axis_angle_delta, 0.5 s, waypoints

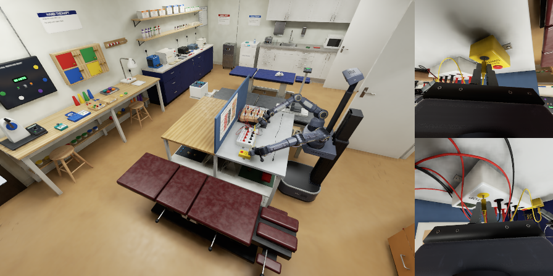R 674 155 94, 49 50 -72, -71 70 0, 11. L 630 552 72, 54 -44 -72, 64 77 0, 11. Base. Camera 474 1802 1270, 34 -69 -64, -90 -43 -2

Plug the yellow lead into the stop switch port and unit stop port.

right position: -0.1 -0.1 -1.2; rotation: -0.51 0.86 0.07 0.2; gripper: 0.0
left position: -0.1 -0.1 -1.3; rotation: 0.05 0.99 0.14 0.2; gripper: 0.0
base: 0.0 0.0 0.0
